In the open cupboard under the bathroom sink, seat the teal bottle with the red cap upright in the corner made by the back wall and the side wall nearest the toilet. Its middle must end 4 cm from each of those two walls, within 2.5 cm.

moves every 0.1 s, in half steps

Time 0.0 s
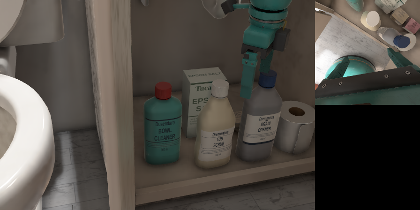C534 R554598425500600500550500587110e606540412

R500498500500500500464
R493500501501502503500e500496506
R478500506504504506500e501488513
R458500513510506513500e496482522
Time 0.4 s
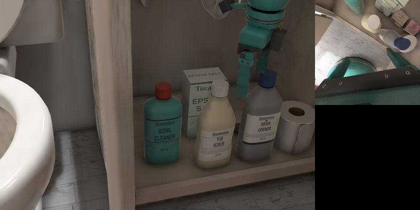C534 R551598426497600502552500586095e606539413

R435500522516508519500e492476525
R421498525518510524500e484482519
R414496528519512527500e479496504
R411498529519512529500e473508498
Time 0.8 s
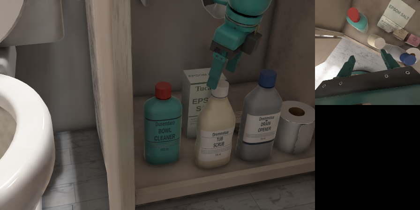C534 R537599431484598513557498582074e602536417

R410498531520512530500
R415496529521512528500
R421496526520512525500
R435496522515510521500
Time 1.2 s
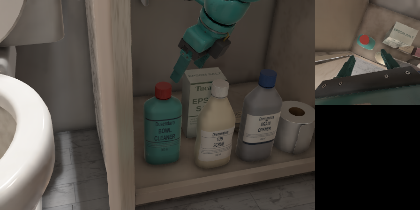C534 R518599438468590529565499576074e594540415

R455496515511506515500
R474494507506502511500
hold
hold
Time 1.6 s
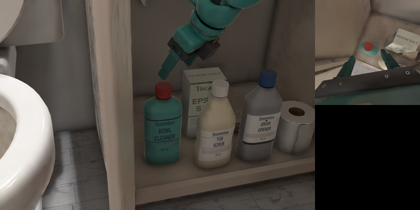C534 R513598440463587533567500575074e592541414

R501498498502500501500
hold
R500498500
hold
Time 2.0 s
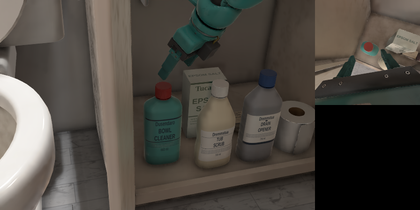C534 R513598440463587533567500575074e592541414

Re500502504
Re500508506
Re500514506
Re500516506
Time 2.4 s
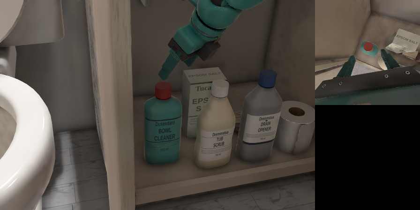C534 R513598440463587533567500574074e592543415

Re497518507
R498496499e497520507
Re497522507
Re495524507
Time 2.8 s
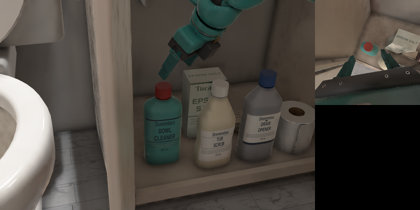C534 R513598440463587533567500574074e592547416

Re495524507
Re494524509
Re494526509
Re493528508
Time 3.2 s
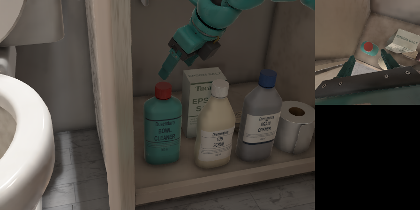C534 R513598440463587533567500574074e591552417

Re493524506
R500500500e493518506
Re496512505
R500500500
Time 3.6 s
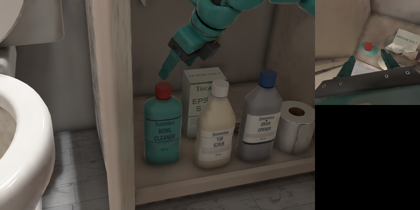C534 R513598440463587533567500575074e590556418

hold
hold
hold
R496510505503502503500
R491520512508500507500
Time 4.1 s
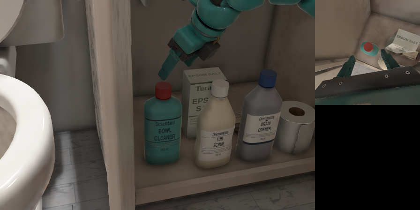C534 R513598440462586533567500574074e590557418

R486536518514500514500
R482548523516500519500
R480554522518500520500
R481550520518500520500
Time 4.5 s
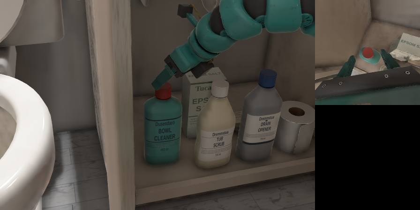C534 R509609445453578542567500574074e594562416

R483542517515500517500
R489536513511500511500
R491524507
R494516504
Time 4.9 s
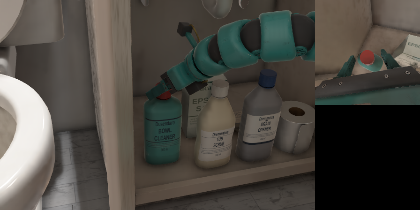C534 R506616448447570548567500574074e595569413

R499508504502500501500
hold
hold
R500498500
hold
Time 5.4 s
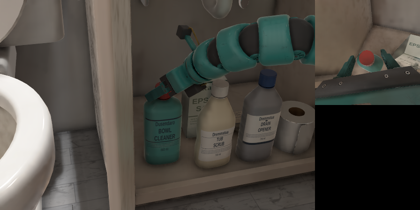C534 R505618448447570548567500574074e595569412

hold
hold
hold
R500496500
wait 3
R501498498500500500460
R501498498500500500460
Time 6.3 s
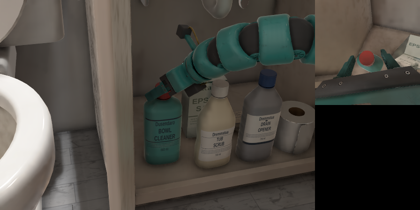C534 R505617448447570548567500574074e595569413

R501498498500500500460
R500498500500500500460
R500498500500500500460
R500500500500500500490
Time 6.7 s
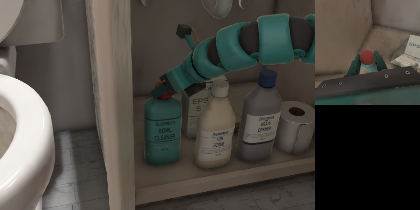C534 R505617448447570548567500574037e595569413

R500500500502500501490
R500500500502500501490
R500494500
R500484500
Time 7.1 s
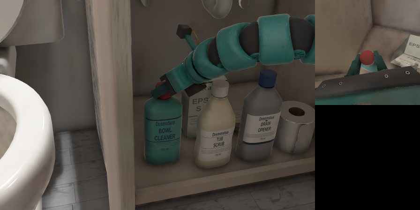C534 R505617448447570548567500574037e595569413

R500474500
R498466499
R498472499
R499480497e501490507
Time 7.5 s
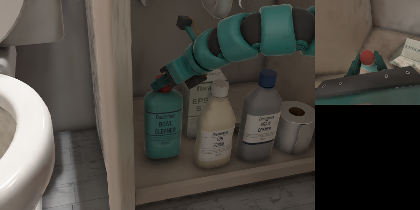C534 R505612448447570548567500574037e595567414

hold
hold
hold
R491494496
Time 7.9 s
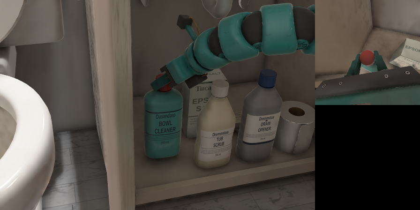C534 R505612448447570548567500574037e595566414

R479494494501498503500
R465494490501496503500
R458496492501496503500
R456496502501496503500
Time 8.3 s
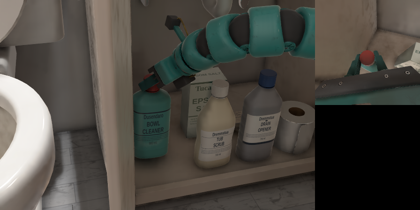C534 R497612447444568547565501576037e590567414

R461496517502498501500
R466494536503498499500
R466492553
R471494572
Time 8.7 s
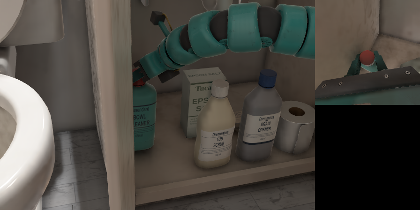C534 R489612456442567547564501577037e582567416

R471494583
R474492593
R475492595
R476492598
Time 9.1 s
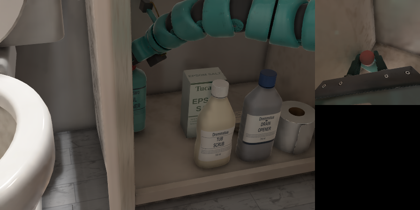C534 R482612476442567547564501577037e572564422

R475492595
R476490587
R480490578
R482492568
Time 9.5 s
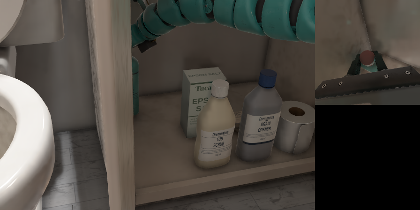C534 R477613494443567547564500577037e557560426

R479492563
R481496553
R484498541
R491504527
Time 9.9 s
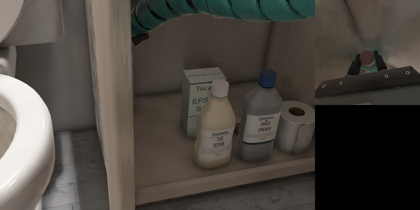C534 R473613503443567548564500577037e544554432

R494512515
R500518504
R500512500
R503504499
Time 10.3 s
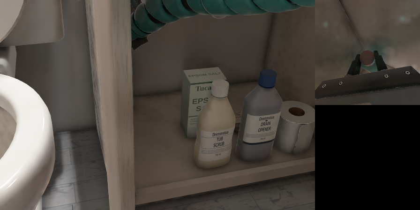C534 R472617505443567548564500577037e541552435

hold
hold
R502500501500500500521
hold
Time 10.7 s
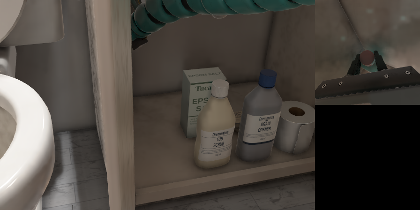C534 R472617505443567547564500577037e541552435

hold
hold
R504496495
R511490489
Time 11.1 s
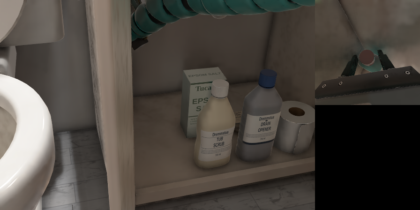C534 R472617505443567547564500577058e541553435

R519482480
R526472467e547518469
R532470457
R529466454499502502500
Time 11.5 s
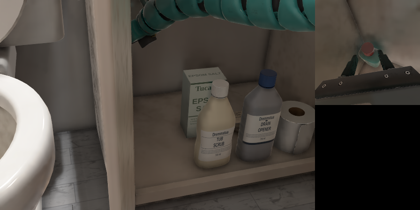C534 R478612498444567548564500576058e551556429

R527472448499502502500
R529476445500504500500
R534480436500506500500
R539482423498510499500
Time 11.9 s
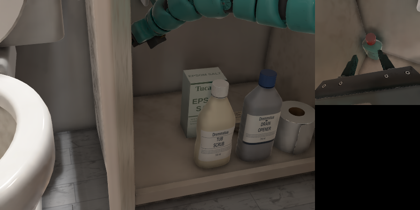C534 R484607488446568550567499574058e566556427

R542484411498512499500e569522484
R541486407497512501500
R542480405497514501500
R542484405496514500500
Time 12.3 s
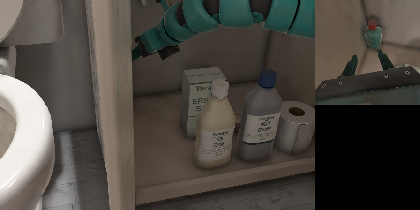C534 R493605469450568554573499568058e579560423

R536494422496512499500
R525496443498508499500
R514496465498506499500
R509498484
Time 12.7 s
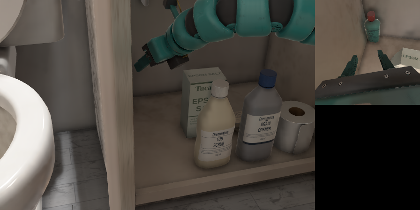C534 R499603455455569556578500563058e583561417

R503500497
hold
hold
hold
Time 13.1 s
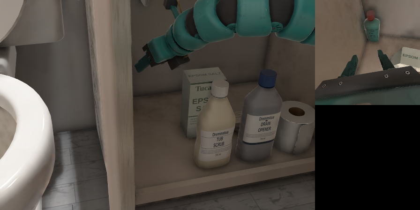C534 R499604456455570556578500563058e583561417

hold
hold
hold
hold
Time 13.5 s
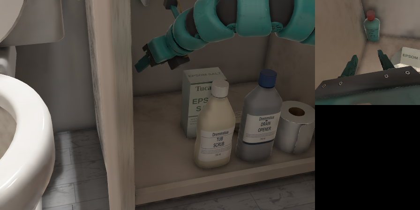C534 R499604456455570556578500563058e583561417

done
